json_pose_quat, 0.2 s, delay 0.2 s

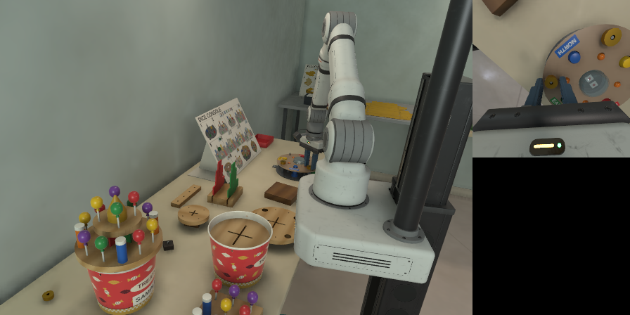R 123 -473 69, 0 -1 -100, 68 -73 0, 30. Base. Camera 196 877 642, 17 -91 -39, -98 -20 4
{"arm": {"position": [0.123, -0.473, 0.069], "rotation": [0.002, 0.930, 0.368, -0.002], "gripper": 0.030}, "base": [0.000, 0.000, 0.000]}

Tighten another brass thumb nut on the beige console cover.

{"arm": {"position": [0.123, -0.473, 0.070], "rotation": [0.002, 0.835, 0.550, -0.002], "gripper": 0.002}, "base": [0.000, 0.000, -0.001]}
